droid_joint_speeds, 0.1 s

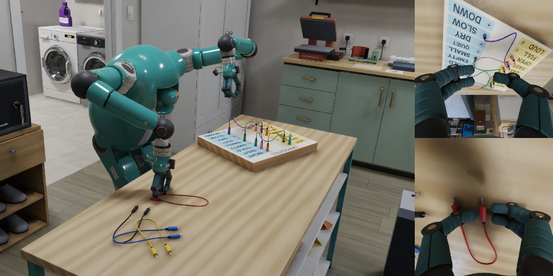R joints 82 98 -78 102 90 -66 -79, 454 -477 1, 2 -9 -100, -26 96 -9, 22, tips 0 -20 130, 12 19 131, -12 20 131. L joints 117 62 -60 123 96 -99 -2, 433 105 225, 25 1 -97, 0 100 1, 29, tips 0 24 130, 12 -23 131, -12 -23 131. Torso joints 400. Base. Camera 1202 -1532 705, -45 82 -35, 87 50 6

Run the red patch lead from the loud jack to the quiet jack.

[0.00, 0.00, 0.00, 0.01, 0.00, 0.00, 0.00, 0.83, 0.000, 0.025, 0.000, 0.000, -0.022, -0.002, 0.000, -0.025, -0.002, 0.00, 0.00, 0.00, 0.01, 0.00, 0.00, 0.00, 0.77, 0.000, 0.000, 0.000, 0.000, 0.000, 0.000, 0.000, 0.000, 0.000, -0.001, 0.000, 0.000, 0.00]
